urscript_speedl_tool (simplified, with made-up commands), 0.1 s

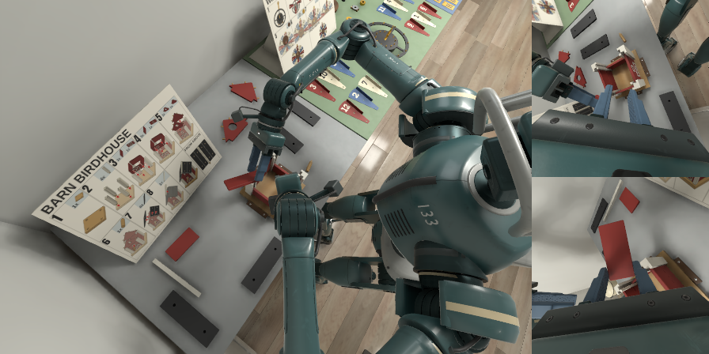R 36 628 267, -22 69 -69, -34 61 72, 44. L 113 574 195, 11 86 50, 25 46 -85, 28. Base. Camera 819, 9 92 37, 99 -10 0

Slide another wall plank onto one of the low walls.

right: speedl(in_tool([-0.137, 0.007, -0.117, 0.35, 0.00, 0.72]), a=5)
right: rq_move(177)
left: speedl(in_tool([0.000, 0.000, 0.000, 0.00, 0.00, 0.00]), a=5)
left: rq_move(189)
set_base([0.000, 0.000, 0.00])
